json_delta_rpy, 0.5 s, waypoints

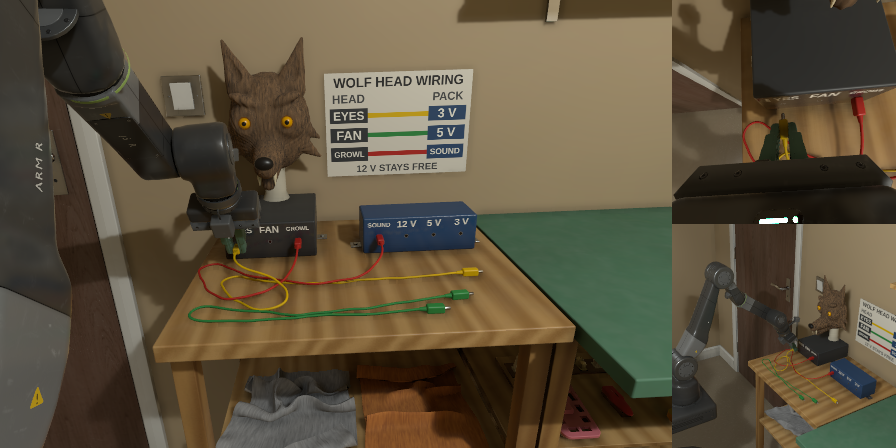R 648 -45 48, 49 -1 -87, -1 -100 0, 12. Camera -75 -206 347, 94 -3 -34, -4 -100 -3

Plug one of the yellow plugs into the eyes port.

{"arm": {"position": {"x": 2.5, "y": -1.7, "z": -5.3}, "rotation": {"roll": 0.0, "pitch": 0.0, "yaw": -0.1}, "grip": 0.00}}
